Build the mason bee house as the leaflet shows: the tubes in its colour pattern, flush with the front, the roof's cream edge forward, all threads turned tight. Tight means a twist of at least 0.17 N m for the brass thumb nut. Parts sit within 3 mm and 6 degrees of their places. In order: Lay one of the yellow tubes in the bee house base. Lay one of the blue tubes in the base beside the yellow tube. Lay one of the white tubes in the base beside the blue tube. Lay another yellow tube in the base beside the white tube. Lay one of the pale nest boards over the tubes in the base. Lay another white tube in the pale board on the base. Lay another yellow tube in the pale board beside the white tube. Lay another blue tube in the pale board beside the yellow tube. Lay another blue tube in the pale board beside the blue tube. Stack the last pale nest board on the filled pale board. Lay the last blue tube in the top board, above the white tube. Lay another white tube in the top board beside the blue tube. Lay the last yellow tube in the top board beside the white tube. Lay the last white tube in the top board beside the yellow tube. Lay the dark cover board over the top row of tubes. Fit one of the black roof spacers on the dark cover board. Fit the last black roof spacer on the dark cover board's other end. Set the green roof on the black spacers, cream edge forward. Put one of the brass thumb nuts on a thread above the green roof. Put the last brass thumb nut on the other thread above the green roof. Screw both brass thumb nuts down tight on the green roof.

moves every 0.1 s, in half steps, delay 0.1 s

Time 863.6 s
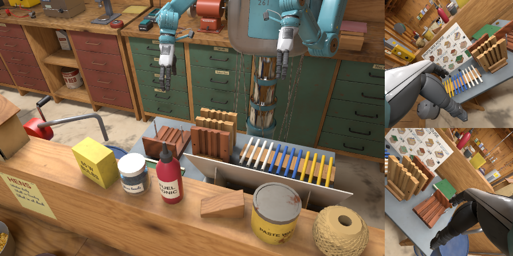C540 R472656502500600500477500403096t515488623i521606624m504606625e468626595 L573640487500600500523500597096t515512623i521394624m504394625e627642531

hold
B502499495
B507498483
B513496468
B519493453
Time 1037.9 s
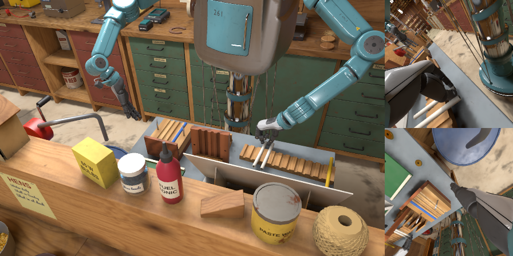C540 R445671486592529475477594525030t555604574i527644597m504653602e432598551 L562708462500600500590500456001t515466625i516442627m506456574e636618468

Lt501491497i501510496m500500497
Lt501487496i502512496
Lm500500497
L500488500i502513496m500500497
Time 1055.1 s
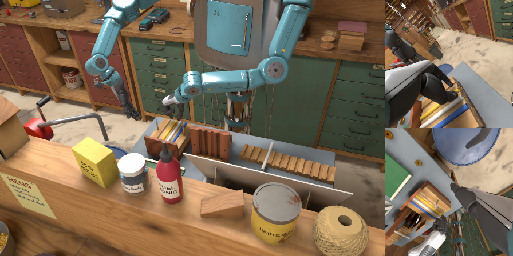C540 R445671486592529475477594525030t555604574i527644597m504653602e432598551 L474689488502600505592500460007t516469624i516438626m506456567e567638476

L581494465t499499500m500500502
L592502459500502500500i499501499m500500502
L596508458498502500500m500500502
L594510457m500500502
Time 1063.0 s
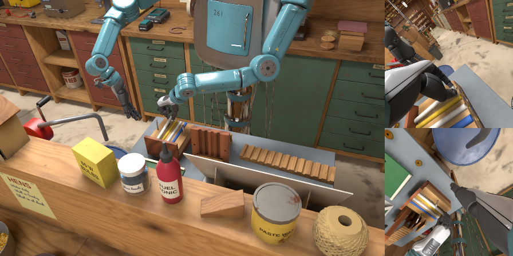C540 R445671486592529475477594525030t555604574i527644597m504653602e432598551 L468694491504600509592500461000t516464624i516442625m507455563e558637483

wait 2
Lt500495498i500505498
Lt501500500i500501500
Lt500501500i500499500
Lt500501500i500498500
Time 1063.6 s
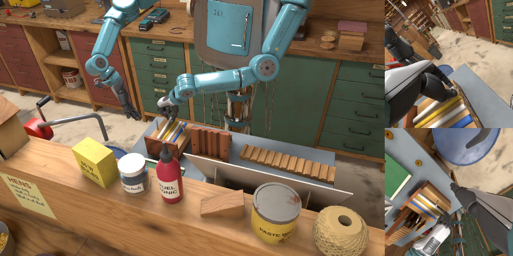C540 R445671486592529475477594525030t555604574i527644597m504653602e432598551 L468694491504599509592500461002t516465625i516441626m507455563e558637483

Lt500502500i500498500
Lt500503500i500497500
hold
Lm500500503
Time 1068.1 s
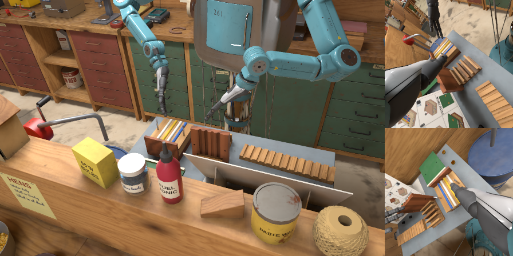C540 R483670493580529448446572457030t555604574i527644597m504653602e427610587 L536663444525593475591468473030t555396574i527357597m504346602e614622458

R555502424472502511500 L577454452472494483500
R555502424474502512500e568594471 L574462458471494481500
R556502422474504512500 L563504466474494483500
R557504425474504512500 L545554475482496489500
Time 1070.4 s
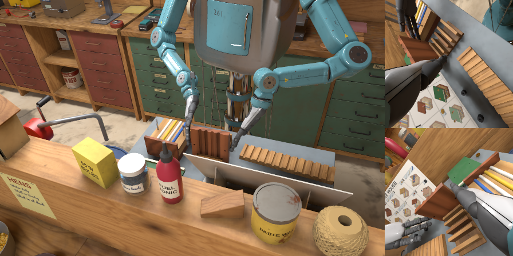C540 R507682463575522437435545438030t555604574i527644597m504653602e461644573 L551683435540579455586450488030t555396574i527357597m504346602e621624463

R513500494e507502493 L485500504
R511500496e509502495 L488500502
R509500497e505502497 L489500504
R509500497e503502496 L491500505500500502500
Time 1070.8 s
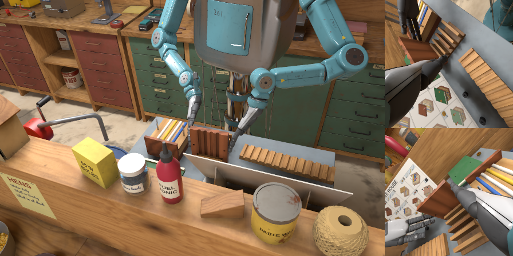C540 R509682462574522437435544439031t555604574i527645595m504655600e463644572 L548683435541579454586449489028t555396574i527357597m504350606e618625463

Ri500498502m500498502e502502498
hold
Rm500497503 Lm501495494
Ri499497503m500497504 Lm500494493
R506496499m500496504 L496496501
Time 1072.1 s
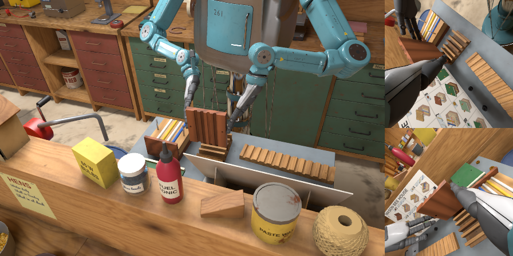C540 R507658465573525437436555447030t555604574i526644596m504654601e449634569 L546660438542578455584447487028t555396574i527357597m505349604e615620457

R486472520530500481500i501496505m501495505 L471486530507508495500m499492490
R485476518532500479500 L471490528507508495500
R483480517532502479500m500495506 L471492528507508495500
R483480515530502479500m500495506e467460488 L469494529509510497500
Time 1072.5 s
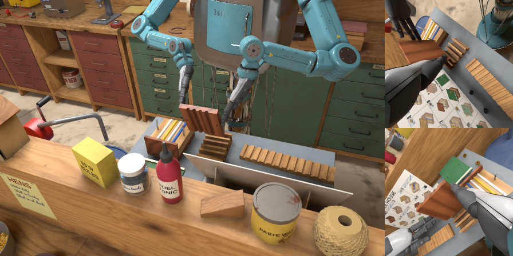C540 R502654469574530440442574465030t555604574i527644596m505654601e442627567 L541658443545578456580443480029t555396574i527357597m504348603e607622455

R481482515530502479500 L469494529509510497500m499492490
R481482515532502479500 L469494527509510497500
R480484513532502479500i500495505 L469494527509510497500m500491489e466500494
R480486513530502477500m500494506 L469496527508508499500m500491489e471490489
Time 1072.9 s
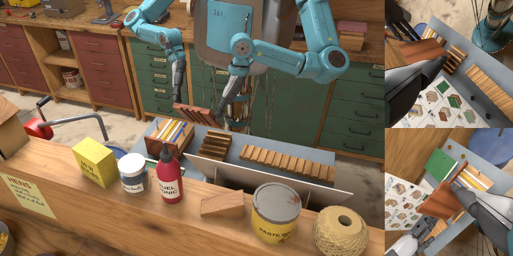C540 R496651473575534444452587488030t555604574i527644597m505654601e436620565 L536657448546578457576441472029t555396574i527357597m504348603e599623455

R480488513530502477500 L471498528508508499500m500490488e474482485
R478490510530502479500 L471498528510510500500m500490486e474482487
R478492510528502478500m499495506 L469498529510510502500m500490486e473490493
R478494510528504476500 L469500529510510502500m500490485e471492493
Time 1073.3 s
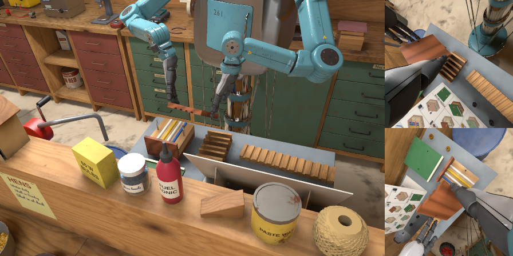C540 R490650476578536449464593511030t555604574i527643597m505653602e434615564 L531657453546579459572440465029t555396574i527357597m504347603e593620452

R476496510530504477500 L469500529512510502500m500490486e473488491
R476498510530504477500 L469500529512510502500e472492495
R476498508528504476500 L469502529512508502500m500490485
R476500510528506476500i500496505 L471504530512508502500
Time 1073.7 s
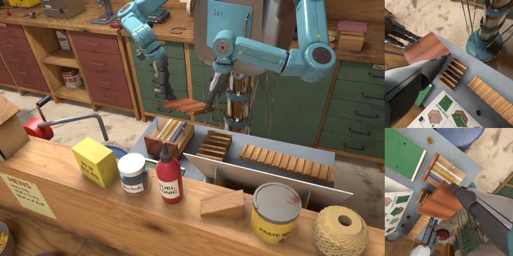C540 R483650479581537454478591535030t555604574i527643597m504654602e433613563 L526658458545581462569441458029t555396574i527357597m504347603e587618451

R476502510530506477500 L469504529511508504500
R478504510528506478500m500495506 L469504529511508504500
R480504509526506478500 L473504528511508504500
R485504508521506481500i500496505m500495505 L475502526511508504500
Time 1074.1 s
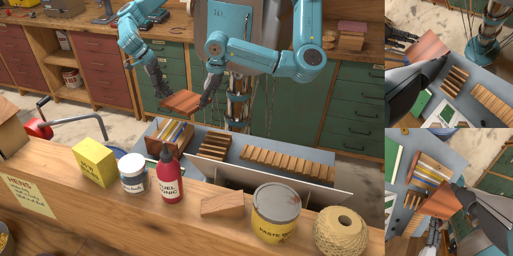C540 R477652483584537459491583556031t555604574i527644596m505655601e433612560 L521660463544583465566444451029t555396574i527357597m505347602e582620453

R493502503510504488500i500496505m499495506 L483502517
R502500498501502492500i500495506 L490500510m500490486
Ri499493507 L495498507
Ri499492508m499493507
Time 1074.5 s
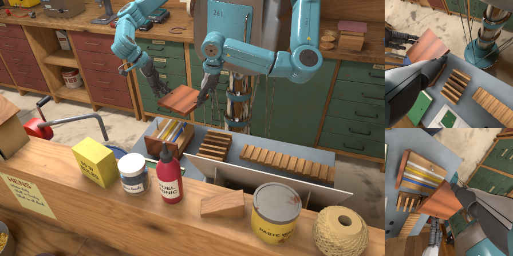C540 R475653484585536461495579561031t555604574i527645596m504655601e434612559 L519660465543583466566445448029t555396574i527357597m504347602e580620453

Rm499493507 B501499501
Ri500495505 B505493510
R507496493m500494506 B513481525
Rm500494506 B522469540
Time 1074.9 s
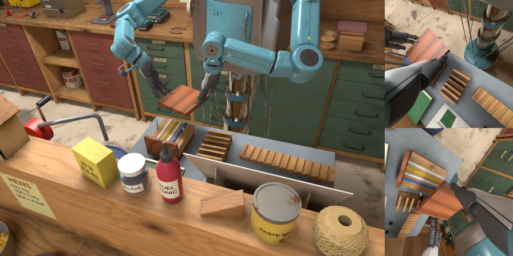C540 R474652482586537464492579561030t555604574i526643597m504654602e429612555 L519660464544584467568445451029t555396574i527357597m504347602e580620455

Lm500490485 B528461551
B531459556
B530460554
Rm500493507 Lm500490486 B525466545
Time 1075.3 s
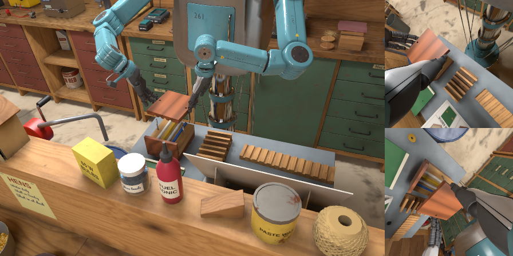C540 R464653469591536479482579559030t555604574i526644596m504654601e409612535 L511660460549583475575445463029t555396574i527357597m504347602e574620461

Lm500490487 B517477531
B508490514
Ri501495505 Lm500490486
Rm500493507 Lm500490485
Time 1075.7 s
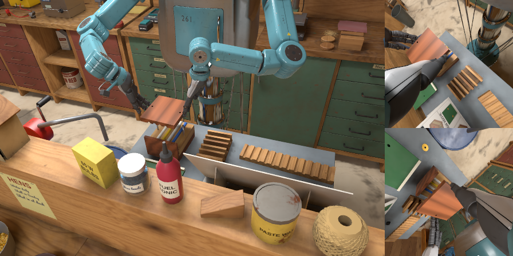C540 R461653464592536484479579558030t555604574i527643597m504653602e402611527 L509660458551583478577445467029t555396574i527357597m504347602e571620462

Rm500493508 Lm500490486
Ri500495506m500492508 Lm500492488
Ri500495506 Lm500492488
Rm500493507 Lm500489483
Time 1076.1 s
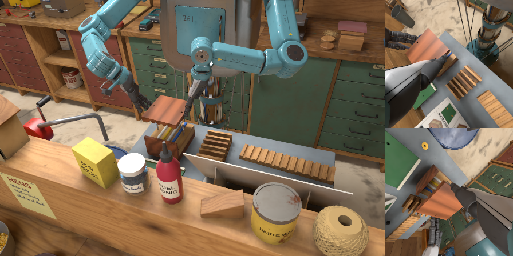C540 R462653465592536484479579558029t555604574i527643598m504652603e403612527 L509660458551583478576445467028t555396574i527357597m504349604e572620462

Ri500496504
Lm500487482
Lm500487483
Lm500487482
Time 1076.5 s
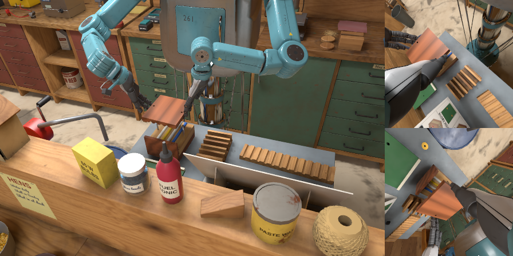C540 R462653465592536484479579558029t555604574i527643597m505653602e403611527 L510660458551583478576445467029t555396574i527357597m504347602e572620462

R511502496i499496504 L493504505m500489484
R511520496 L491520505
R511534496 L491534505
R509538495 L489538504m501490486
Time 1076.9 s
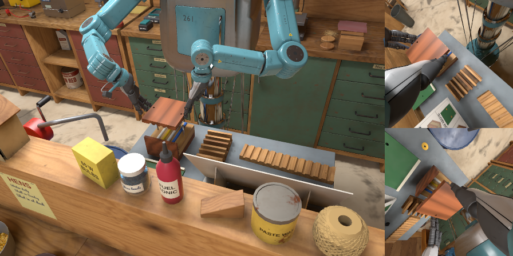C540 R462657465592536484479579558030t555604574i527643597m504653602e404613527 L510664458551583478576445467029t555396574i527357597m504347602e572622463

R509532495i500496505 L491532505m501489485
L491516505
Rm500493508
hold
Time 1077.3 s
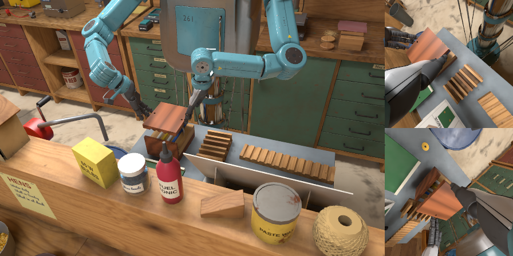C540 R462661465592536484479579558030t555604574i527644596m504654601e405615527 L510669458551583478576445467030t555396574i527357597m504346601e572623464

hold
Lm500490484
hold
Lm500489483
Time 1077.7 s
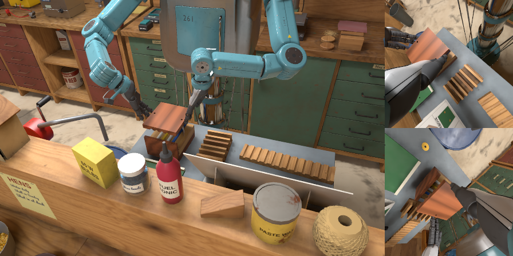C540 R462661465592536484479579558030t555604574i527644596m504654601e405615527 L510669458551583478576445467030t555396574i527357597m504346602e572623464

R509498497497502493500 Lm500490484
hold
Lm500489483
R511496496 Lm500490485
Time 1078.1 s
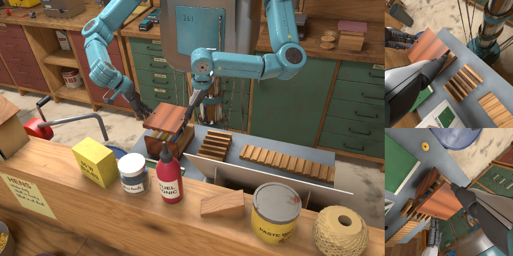C540 R461661465592536484479579558030t555604574i527644596m504654602e405615527 L509669458551583478576445467030t555396574i527357597m504346601e572623464

R512502498 L493500507501502504500m500490486
R512506500495502491500 L494502509500502502500
R512510500496502489500 L494504509
R511512498 L493508507
R511512496 L493510505
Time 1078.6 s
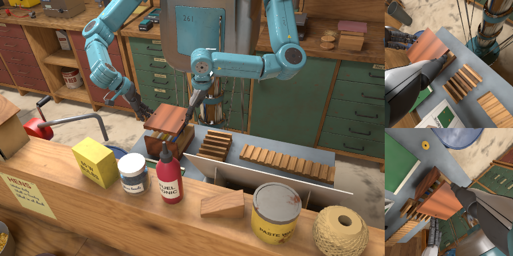C540 R462663465593534484480580557030t555604574i527644596m504654602e405616528 L510670458552582477576443468030t555396574i527357597m504346602e572624465

R511510496 L493510505
L491506505
Ri499495504 L491502505
Lm501490485
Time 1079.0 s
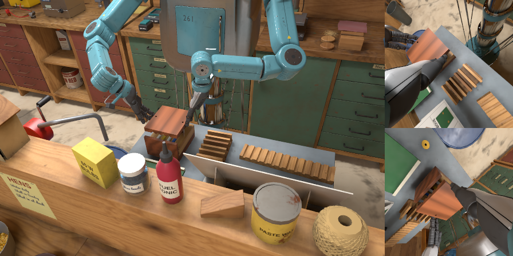C540 R462665465593534484480580557030t555604574i527644596m504654602e406617528 L510672458552582477576443467030t555396574i527357597m504346602e572624465

Ri499495505m499492507
R511498496i500495505 Lm501490486
R511508496i500496504 L493506505
R511520496i500495505m500492508 L491520505
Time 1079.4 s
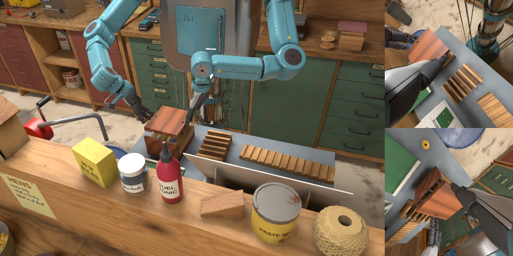C540 R462666465593534484480580557029t555604574i526643596m504653602e406617528 L510673458552582477576443467029t555396574i527357597m505347602e572624465

R511524496i500496505m500493507 L491526505m500489484
R511522498 L491524507
R509514497m501493508 L493514507
Ri501495506
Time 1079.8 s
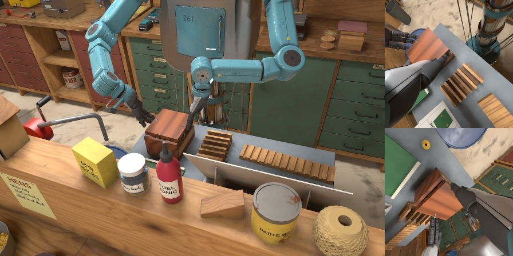C540 R462671465593534484480580557029t555604574i526643597m504653602e407619528 L510678458552582477576443468030t555396574i527357597m504346602e572626467

R511500496 L491498505m501490486
Rm500492508
hold
R511502496 L491504505m501490484
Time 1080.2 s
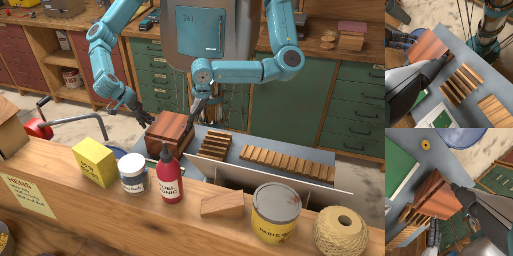C540 R462672466593534484480580557029t555604574i527643597m505653602e408619528 L510678458552582477576443468030t555396574i527357597m504346602e572626467

R511512496 L491514505m501490485
R511518496i499495504 L491520505
R511520496 L491520505
R511518496 L491518507m500490484
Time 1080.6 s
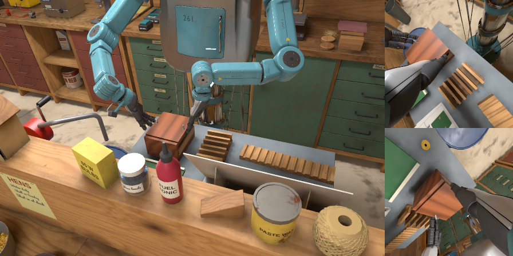C540 R462675466593534484480580557029t555604574i527643597m504652603e409620528 L510682458552582477576443468030t555396574i527357597m505346602e572627468

R511514496i500496504 L491516507m500490483
R511510496 L491510507
Rm500493507 Lm500491485
Lm500491485
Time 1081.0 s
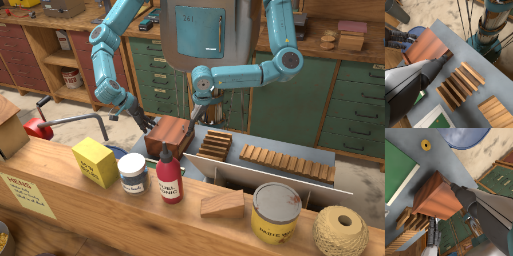C540 R462678466593534484480579557029t555604574i527643597m504653602e410621528 L510685458552582477576443468030t555396574i527357597m504346602e572628468

Lm500491484
Rm500494507 Lm500491485
R505496497i500496505 L498498502m500491483
R493494503 L511496496m500491484
R485484508m501494506 L519486493m500491484
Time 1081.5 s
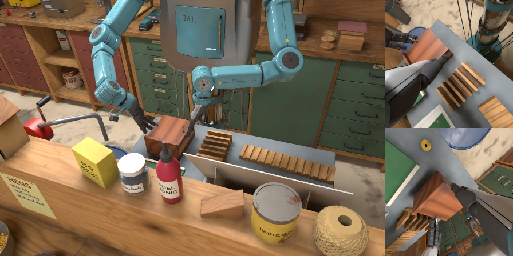C540 R461678466593534484481580557028t555604574i527642598m504652604e409621528 L511685458551583477576444467030t555396574i527357597m504345600e574628468

R478470508m501495505 L522472492502500502500m500494489
R476452510i500501499m500496504 L522452492m501498495
R476434510i500504496m500503497 L524432490m500506510
R481432507m500506494 L520432491m500507514
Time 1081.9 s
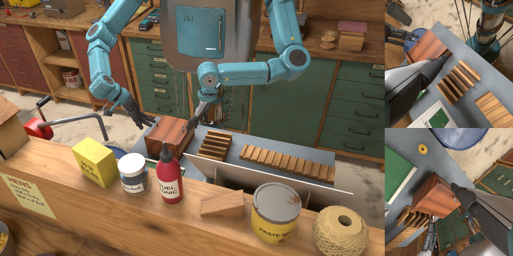C540 R457670468593532483483581557024t555604574i527640601m505646610e403618532 L515677456550584477577445467034t555396574i527357597m505338587e579624466

R487446506i500503497m500506493 L515448492m500507513
R491468505 L509470495
R496486501m500502498 L504486499
Re496492499 L500496500m500501501
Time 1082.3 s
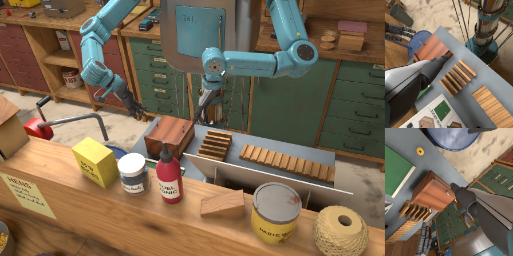C540 R454660469593532483483581557029t555604574i527644597m505652603e400615534 L518667455550584478577445467030t555396574i527357597m504346601e581621464

R500500500
hold
hold
R500500500m500500499
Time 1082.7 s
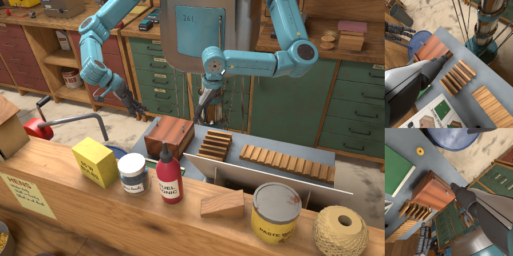C540 R454660469593531483483581556030t555604574i527644597m505654602e400614534 L518667455550583478577445467029t555396574i527357597m504346602e581621464

hold
Rm499500500e496506501 Le499506496
hold
Re494512501 Le499512494
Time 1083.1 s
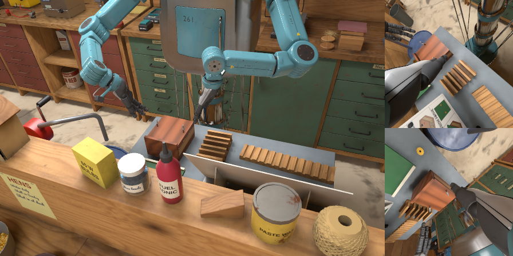C540 R454660469593532483483581557030t555604574i527644597m504654602e399615534 L518667455550584478577445467029t555396574i527357597m504346602e580622464

Rm500499500e492514501 Le499516494
R500498500e492520501 L502498500e497520491
Re492518501 Le498518489
Re490520500 Le496520489
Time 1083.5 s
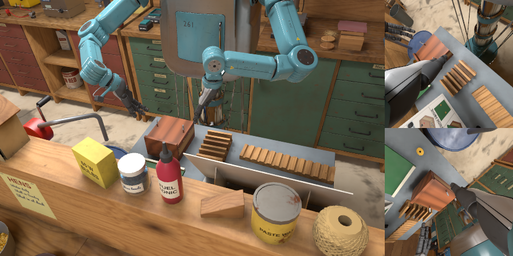C540 R454660469593532483483581556029t555604574i527644597m504653602e398619533 L518667455550584478577445467029t555396574i527357597m504346602e580626462

Re490522498 Le494524489
Re490526498 Le494526487
Re488526498 Le492526485
Re489528496 Le491528484
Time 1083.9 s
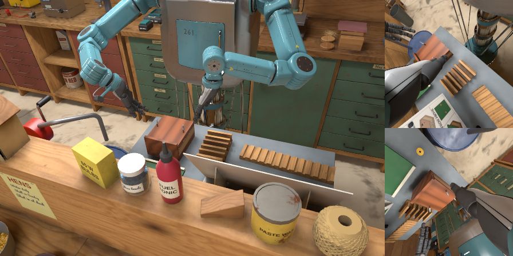C540 R454660469593532483483581556029t555604574i527644597m504653602e396624533 L518667455550584478577445467029t555396574i527357597m504346602e579631459

Re489528496 Le491530484
Re489528496 Le489530484
Re489530494 Le489528484
Re491530494 Le487528484
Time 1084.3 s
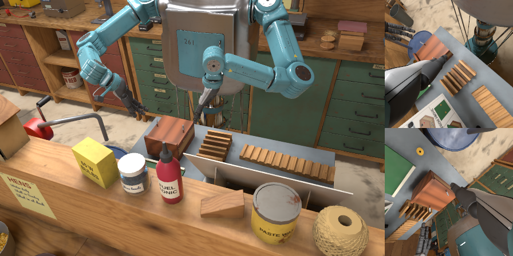C540 R454660469593532483483581556029t555604574i527644597m504653602e393630532 L518667455550584478577445467029t555396574i527357597m504346602e577638456

Re491528494 Le487528484
Re491528492 Le487524482
Re491528492 Le489518480
Re491528492 Le492510476
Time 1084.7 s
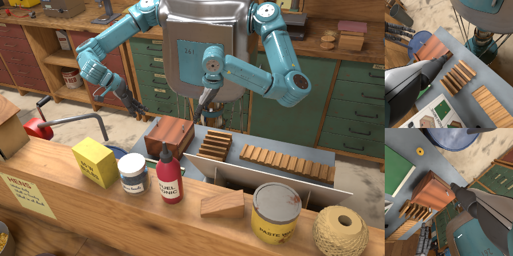C540 R454660469593532483483581556029t555604574i527644597m504653602e391636530 L518667455550584478577445467029t555396574i527357597m504346602e575643452

Re491528490 Le494506475
Re491528490 Le494506475
Re492528488 Le494508477
R500500500e492528488 L500502500e492508478
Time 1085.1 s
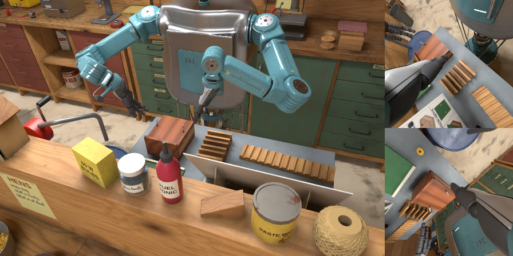C540 R454660469593532483483581556029t555604574i527644597m504653602e389642528 L518667455550584477577445467029t555396574i527357597m504346602e574644447

Re494524489 Le493506481
Re493520491 Le494504485
Re495516493 Le496502487
R500502500e497516493 Le496502489
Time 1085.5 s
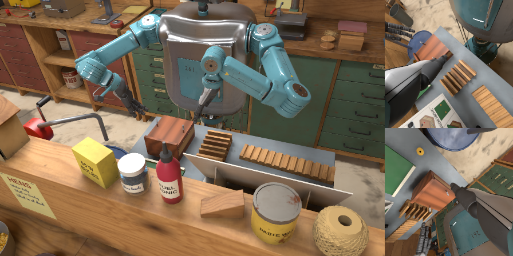C540 R454660469593532483483581556029t555604574i527644597m504653602e388647525 L518667455550583478577445467029t555396574i527357597m504346602e573645443

R500502500e497514495
Re499510496 L500502500
R500502500
hold
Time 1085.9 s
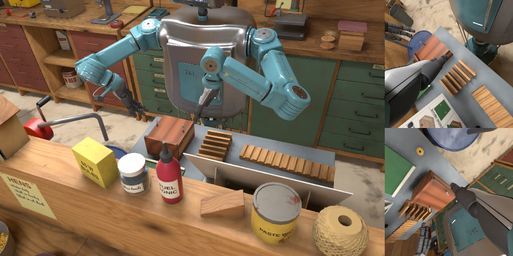C540 R454660469593532483483581556029t555604574i527644597m504653602e388649524 L518667455550584478577445467029t555396574i527357597m504346602e572646442

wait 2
Lt504502502i500501502m500501501
Lt519519512i499509510m500507507
Lt522548530i498518517m501520516
Lt500576544i498527521m502536520
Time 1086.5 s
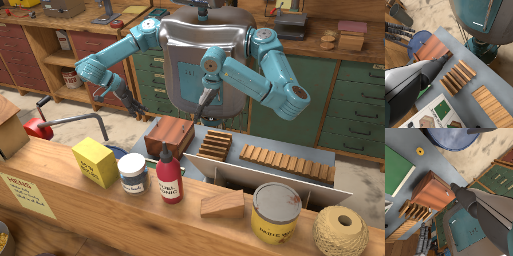C540 R454660469593532483483581556029t555604574i527644597m504653602e388649524 L518667455550583478577445467034t566404580i526361602m504350606e572646442

Lt458592541i498527518m502538517
Lt445574523i499520511m501525509
Li499512506m500513503
Lt479522497
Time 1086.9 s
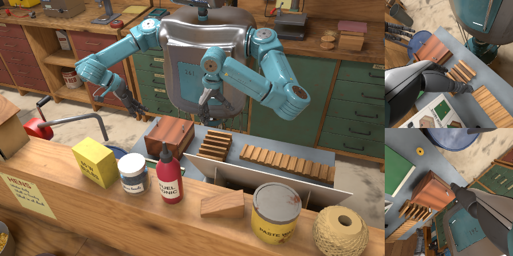C540 R454660469593532483483581556029t555604574i527644597m504653602e388649524 L518667455550583478577445467094t533499626i524391623m506390625e572646442

Lt488509498
L503504494500500502500t492495500i500505501m500507500e512494498
L512512488501498504500t495490501i500511501m500512500e538488500
L526524476505498509500t498485501i500515501m500511500e565488509
